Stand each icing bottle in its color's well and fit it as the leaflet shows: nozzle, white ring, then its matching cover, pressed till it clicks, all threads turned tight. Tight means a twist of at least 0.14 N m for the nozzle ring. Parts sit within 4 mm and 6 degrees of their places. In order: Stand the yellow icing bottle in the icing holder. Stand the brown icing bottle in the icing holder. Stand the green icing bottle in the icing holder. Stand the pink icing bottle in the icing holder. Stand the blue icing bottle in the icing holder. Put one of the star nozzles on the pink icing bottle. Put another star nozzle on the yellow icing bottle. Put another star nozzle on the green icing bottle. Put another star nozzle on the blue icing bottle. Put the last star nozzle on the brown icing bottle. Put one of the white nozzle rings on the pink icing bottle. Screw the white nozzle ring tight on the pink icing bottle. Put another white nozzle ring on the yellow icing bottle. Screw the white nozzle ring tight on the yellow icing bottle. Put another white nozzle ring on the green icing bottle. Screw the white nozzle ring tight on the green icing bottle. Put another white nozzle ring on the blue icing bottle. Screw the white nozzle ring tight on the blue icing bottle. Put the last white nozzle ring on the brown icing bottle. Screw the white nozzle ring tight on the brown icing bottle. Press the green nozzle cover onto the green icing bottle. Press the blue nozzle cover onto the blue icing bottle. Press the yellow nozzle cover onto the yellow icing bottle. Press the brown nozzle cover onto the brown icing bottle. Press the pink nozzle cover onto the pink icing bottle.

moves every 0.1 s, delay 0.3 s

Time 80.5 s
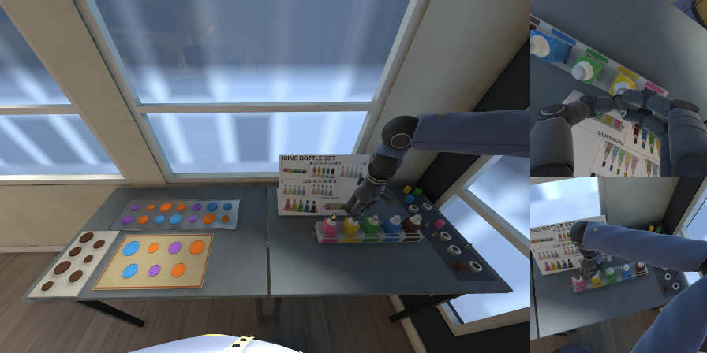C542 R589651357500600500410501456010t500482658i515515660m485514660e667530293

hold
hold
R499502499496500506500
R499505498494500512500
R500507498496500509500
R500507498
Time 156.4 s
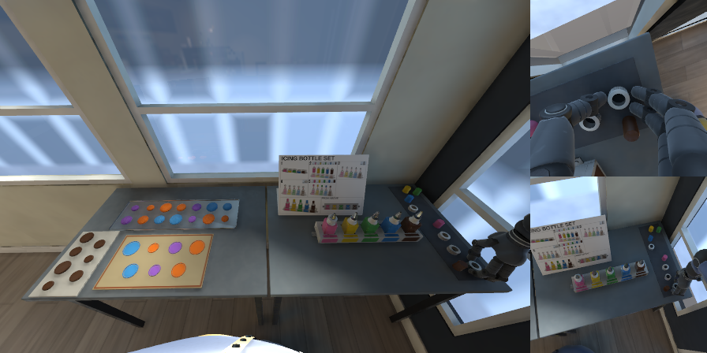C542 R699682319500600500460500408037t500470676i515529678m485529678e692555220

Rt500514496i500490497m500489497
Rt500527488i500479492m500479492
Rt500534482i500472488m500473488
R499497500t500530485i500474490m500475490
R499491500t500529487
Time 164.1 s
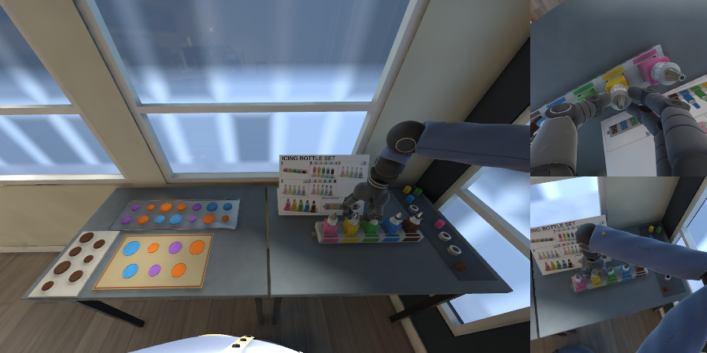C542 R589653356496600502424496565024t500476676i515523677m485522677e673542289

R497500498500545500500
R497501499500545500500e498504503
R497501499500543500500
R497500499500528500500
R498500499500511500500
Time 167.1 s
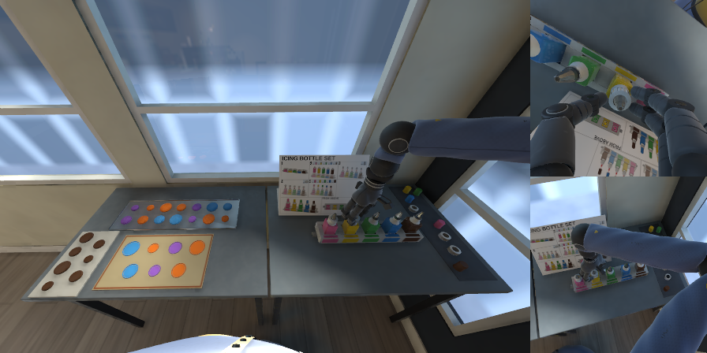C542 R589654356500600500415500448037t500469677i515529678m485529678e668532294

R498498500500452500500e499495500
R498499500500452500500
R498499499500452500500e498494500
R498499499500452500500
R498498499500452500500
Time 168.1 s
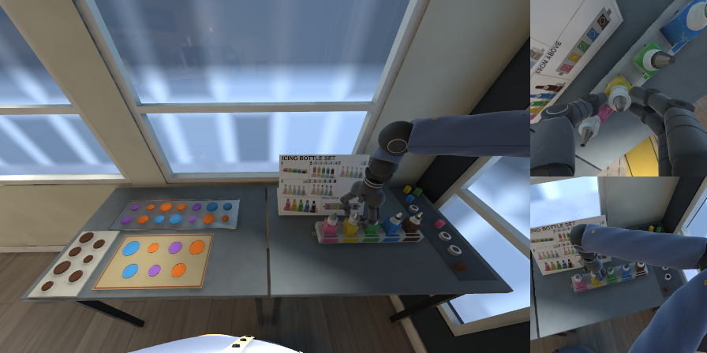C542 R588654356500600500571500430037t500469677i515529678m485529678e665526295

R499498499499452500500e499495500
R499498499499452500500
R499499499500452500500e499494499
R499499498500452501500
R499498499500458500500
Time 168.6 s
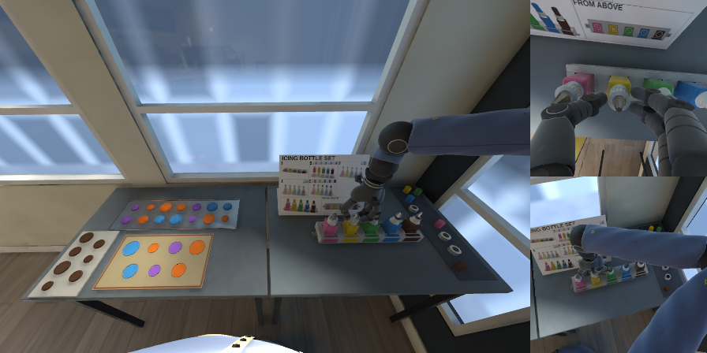C542 R588654356500600500598500521037t500469677i515529678m485529678e664523295

R499499499500476500500
hold
hold
R499499499t500502500i500499501m500499501
Rt500506500i500496501m500496501
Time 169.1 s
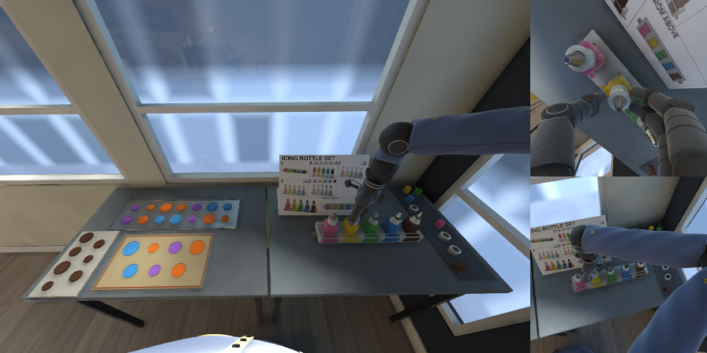C542 R588654356500600500570500571037t500469677i515529678m485529678e663521295

Ri500496500m500495500
R499498499t500505500i500494500m500494500
Rt500504499i500497499m500497499
R499498500500503500500t500513495i500490497m500491497
R499498500500519500500t500522491i500484494m500485494e500501500
R498499500500537499500t500520492m500486495
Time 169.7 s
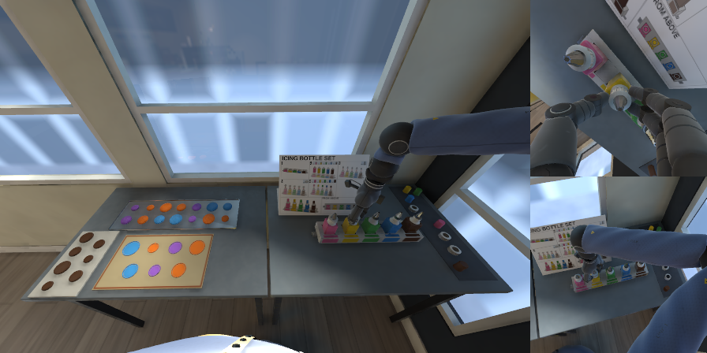C542 R588654356500600500570500571028t500474677i515525678m485525678e664521295

R498498499500545499500t500521492i500483494m500484495
R498498499501546500500i500482494e504510498
R499498500501547500500
R499498500500547500500t500520492i500483494e502506499
R499499500500546500500
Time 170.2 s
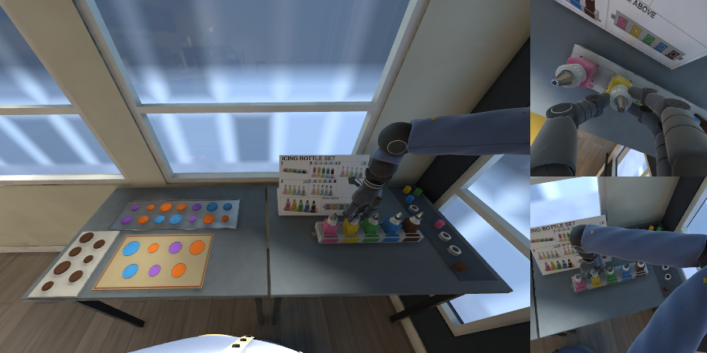C542 R588654356500600500595500532024t500477676i515524678m485523678e664523295

R499498500500546499500t500518493i500484495m500485495
R499498500500546499500m500486495
R499498500501547499500i500485495e504507498
R499498499501547500500
R499498499500546500500e503507498
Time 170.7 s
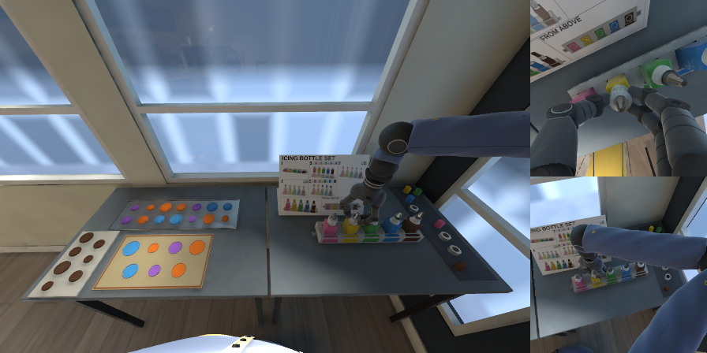C542 R588654356500600500584500446024t500477676i515524678m485523678e665527295

R499499499500546499500
R499498500500546499500
R499498500500546500500e504507497
R499498499501547500500
R499498499501547499500
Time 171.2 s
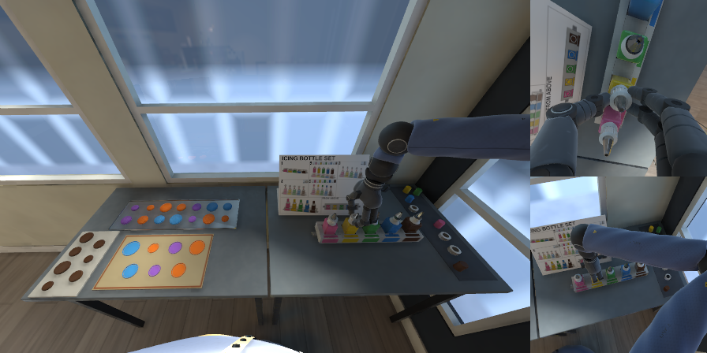C542 R588655356500600500503500400024t500477676i515524678m485523678e667531295

R499498499500546499500e502505499
R500498499500546499500t500517494m500487496
R499498499500546500500
R499499498500546500500e505507496
R499499498501547499500i500486495
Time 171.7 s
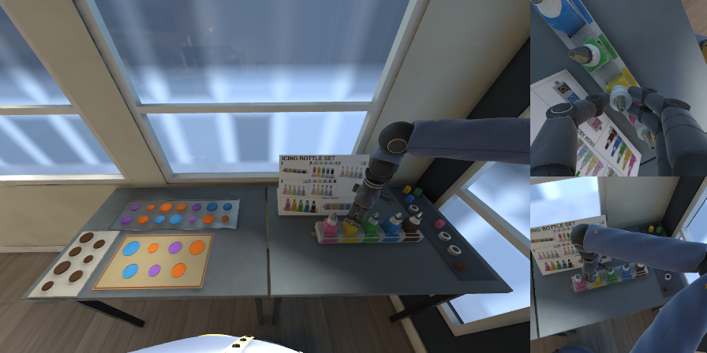C542 R589655356500600500424500435024t500477676i515524678m485523678e667534294

R499498499501547499500t500516494m500488496
R499498499500546500500e503506497
R499498499500546500500
R498498499500546499500
R498498498500546499500e502506499
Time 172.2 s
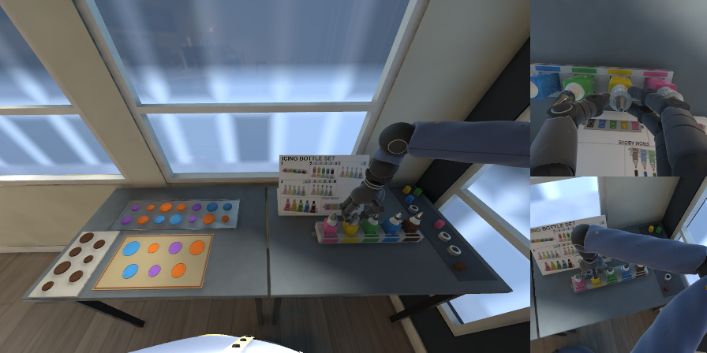C542 R589655356500600500402500518024t500476676i515524678m485523678e669538293

R498498499500546500500
R498498499500547500500e502505498
R498498499500547500500
R498498499500546499500
R498499499500546499500e502505499
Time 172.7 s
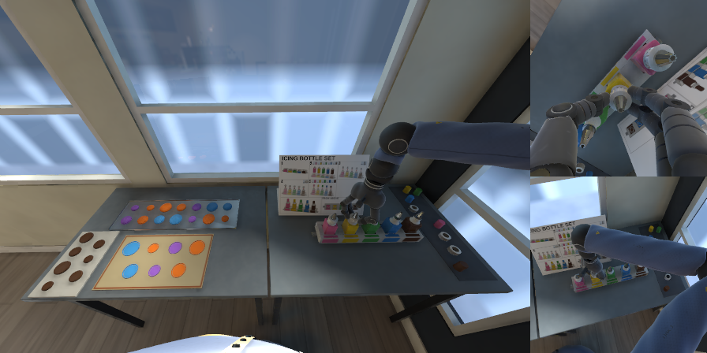C542 R589655356500600500444500583024t500476676i515524678m485523678e670540293

R498498499501536500500
R499498499500517500500
R499498499500504500500
hold
hold
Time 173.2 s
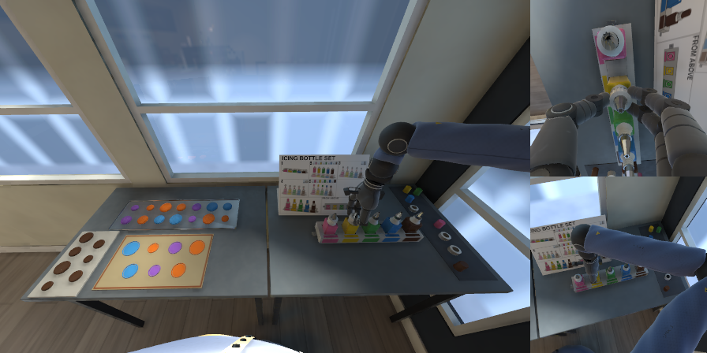C542 R588655355500600500523500597024t500476676i515524678m485523678e670542293

Rt500511496i500491497m500492497e500495499
R499499499t500503499i500498499m500498499e500492499
Rt500499500i500501500m500501500e498491500
R499498499t500498500i500502500m500502500
Rt500497500i500503500m500503500e501496498
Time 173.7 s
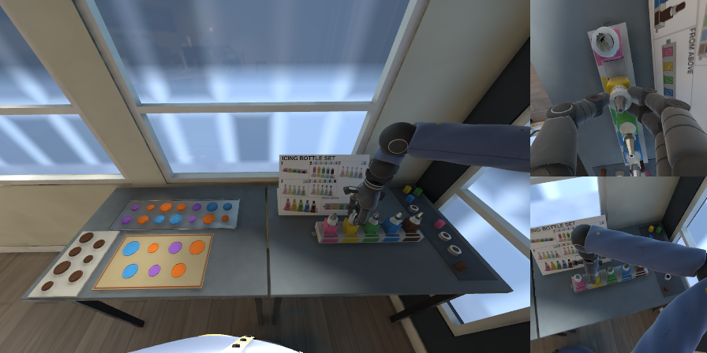C542 R588655355500600500526500597024t500476676i515524678m485523678e670541293

R499498500500497500500t500495500i500504500m500505500
R499498500500480500500t500495500m500504500
R499499499500463500500e500498499
R500499499500455500500t500499500
R500498500500454500500e500497499
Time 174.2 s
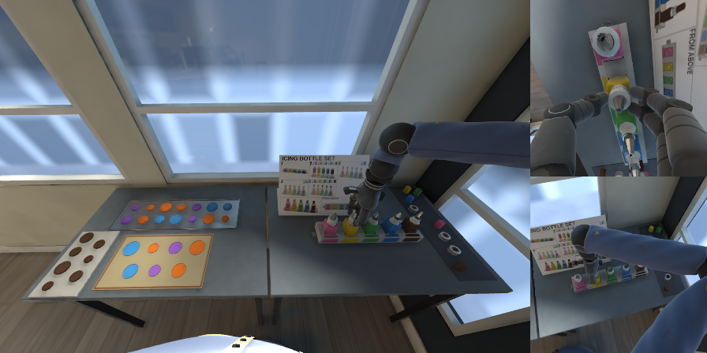C542 R588655356500600500524500597033t500472677i515527678m485527678e669537293

R500498500500454500500
R499498500500454500500e499496500
R499499500500454500500
R499498500500453500500e498493500
R500499499500454500500
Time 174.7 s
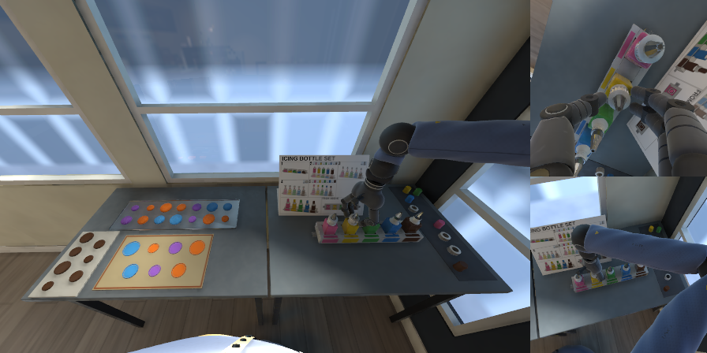C542 R589655356500600500447500585038t500469677i515529678m485529678e668535293

R499498500500454500500
R499499500500454500500e499496500
R499499500500454500500
R498498500500454500500
R498498500500454500500e498496501
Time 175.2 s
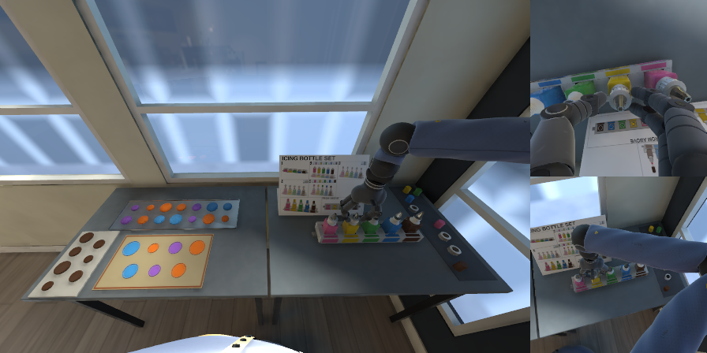C542 R589655356500600500401500512038t500469677i515529678m485529678e667532294

R498498500500454500500
R498498500500453500500e497493501
R498499499500453500500
R499499499500454500500e501502499
R499499499500455500500
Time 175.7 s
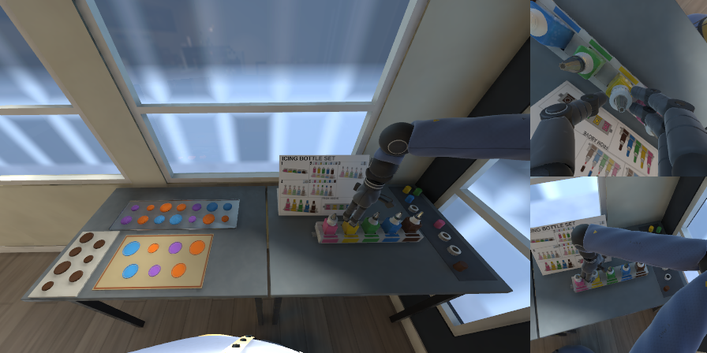C542 R589655357500600500428500431038t500469677i515529678m485529678e666529294

R498498499500456500500
R498498499500454500500
R498498500500453500500e498496501
R498499499500452500500
R498498499500452500500e498494500
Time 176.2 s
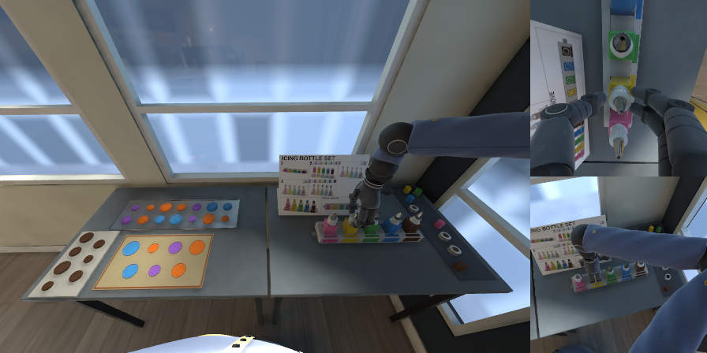C542 R588655356500600500507500400038t500469677i515529678m485529678e665527295

R499499498500452500500
R498498499500452500500e498494500
R498498499500452500500
R499498499500452500500e498494500
R499499498499452500500
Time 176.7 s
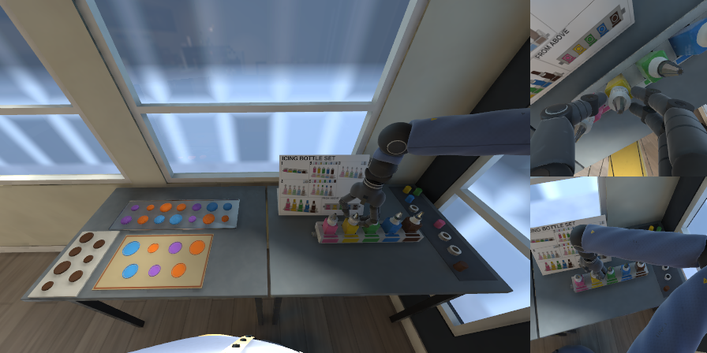C542 R588655356500600500583500445038t500469677i515529678m485529678e664523296

R499499498499452500500e498494500
R499499498500453500500
R499498499500455500500e499494499
R500498499500470500500
R499499499500488500500
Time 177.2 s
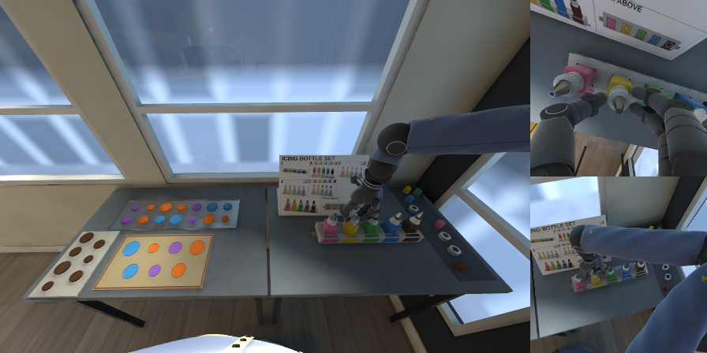C542 R588655356500600500591500541038t500469677i515529678m485529678e661518296

hold
hold
Rt500503500i500498500m500498500
R498499499t500505500i500495500m500496500
Rt500505500
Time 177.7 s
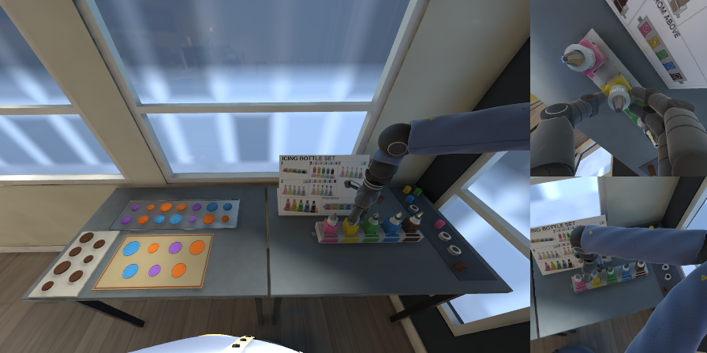C542 R588655356500600500570500571038t500469677i515529678m485529678e661517296

R498498499t500505500i500495500m500496500
Rt500501500m500496500
R499498499500503500500t500507498i500495499m500496499
R499498500500520500500t500519492i500486495m500488496
R498499500500539500500t500529487i500479492m500481493e504508499
R498499500500547500500t500526488m500481493
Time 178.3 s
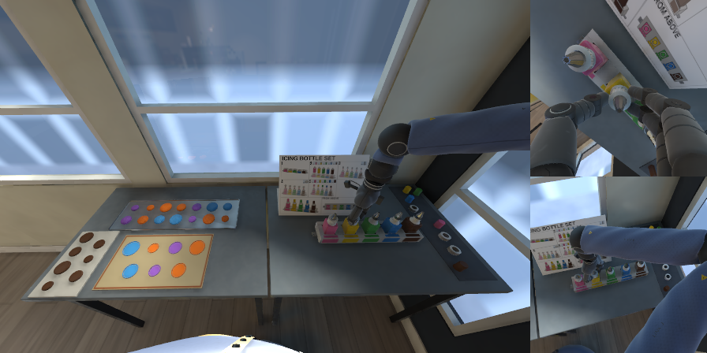C542 R588655356500600500572500570027t500474677i515524678m485524678e661517296

R499498500500548500500t500527488i500477491m500479492e503508499
R499498500500548499500t500526489i500478492m500480493
R499498500501548499500t500525489
R499498500501548500500i500479492m500481493e505510497
R499498500500548500500t500524490
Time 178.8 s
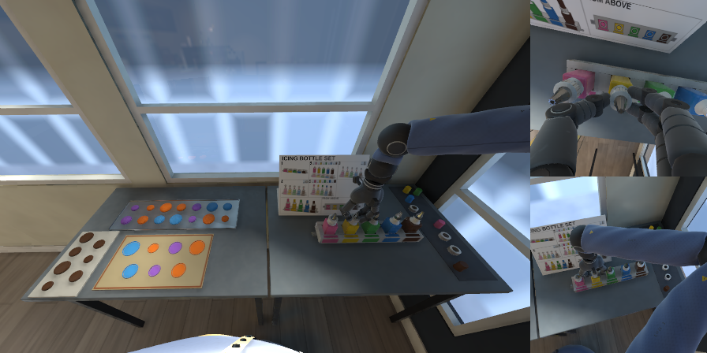C542 R588655356500600500600500493023t500477676i515523678m485523677e662521297

R499498500500548500500
R499498500501548500500t500523490i500480492e504508497
R499499500501548499500i500480493m500482494
R499498499500548499500
R500498499500549500500e504508497
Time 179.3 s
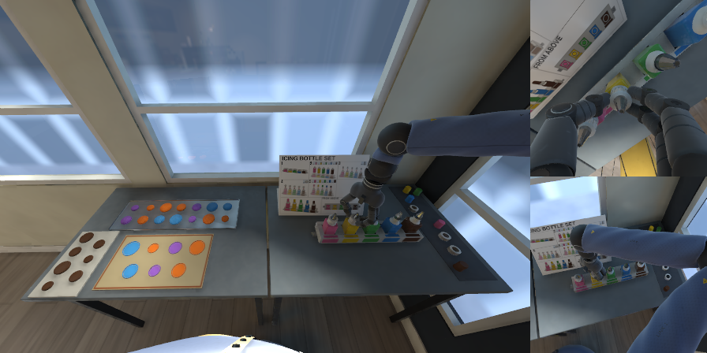C542 R588655356500600500555500416023t500477676i515523678m485523677e664525295

R500498500501548500500
R500498499500548499500
R499499498500548499500e505510498
R499498499501548500500e503506497
R499498499501547500500
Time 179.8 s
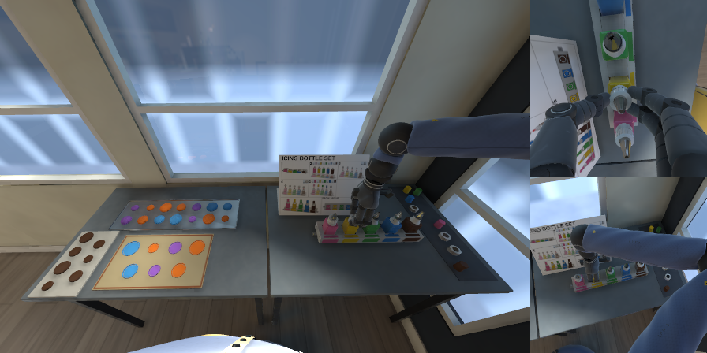C542 R589655356500600499466499406023t500477676i515523678m485523677e666529295

R499498499500547499500
R499498499500546499500e503508499
R499498499500546500500
R499498498500546500500t500522491e503506497
R499499498500546499500
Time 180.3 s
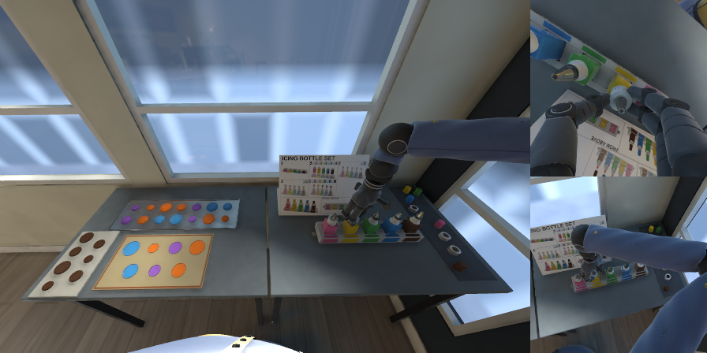C542 R589656356500600500405500468023t500477676i515523678m485523677e667533294

R499498498500546499500e503507498
R499498498500547499500
R498498499501547499500e503507498
R498499499501546499500
R498499498500546500500t500521491i500482493m500484494e501505499
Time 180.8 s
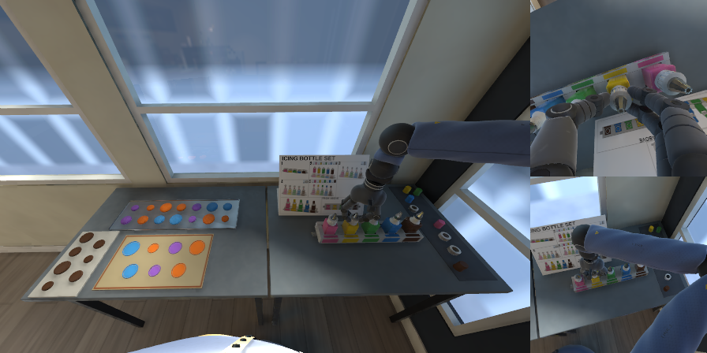C542 R589656356500600500415500553024t500477676i515523678m485523677e668536293

R498498499500546500500
R498498499500546500500
R498498499500546500500e501505499
R498498499500540500500
R498498499500523500500
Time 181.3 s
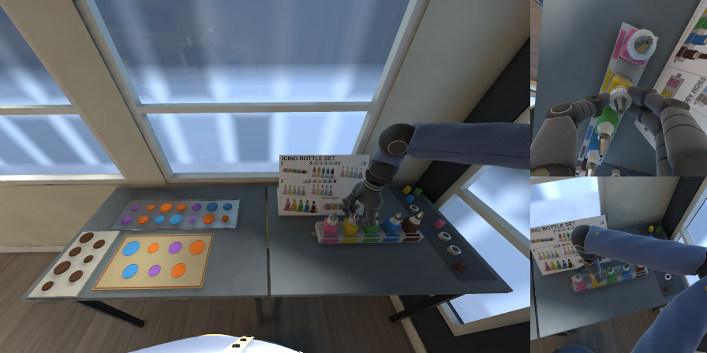C542 R588656355500600500479500598024t500477676i515523678m485523677e669538293

hold
hold
Rt500520492i500483494m500485495e499496500
R498499499t500509497i500492498m500493498e498493501
Rt500499500i500501500m500501500e497491501
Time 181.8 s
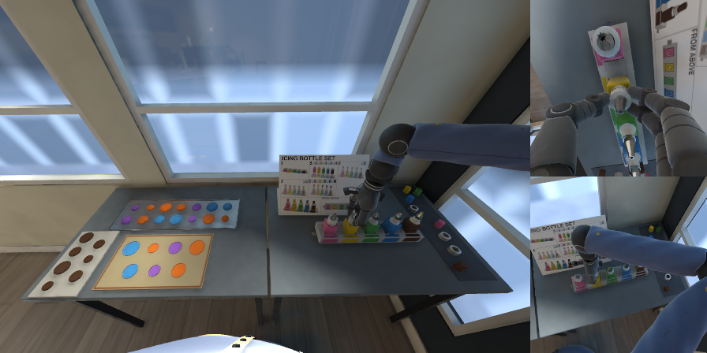C542 R588656355500600500525500597024t500477676i515523678m485523677e669540293

R499498500t500498500i500502500m500502500
Rt500498500i500503500m500503500e500496499
R499498500500497500500t500497500i500504500m500504500
R499498499500480500500
R500499499500462500500m500501500
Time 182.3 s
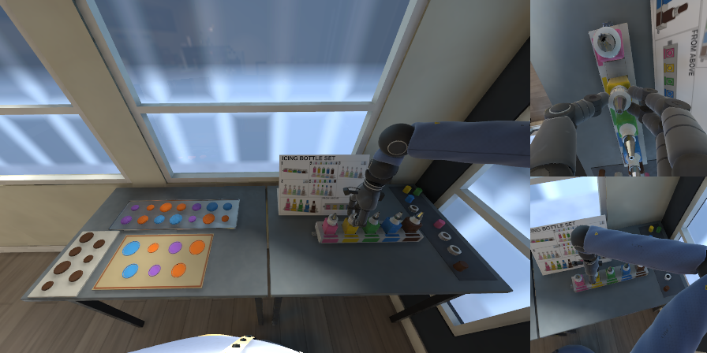C542 R588656356499600500525500597029t500473676i515525678m485525677e668535294

R500498499500454500500t500499500m500501500e499495499
R500498499500453500500t500499500i500501500
R500498500500452500500t500498500i500501500m500501501e498494500
R500499500500452500500m500501501
R499499500500453500500i500501500
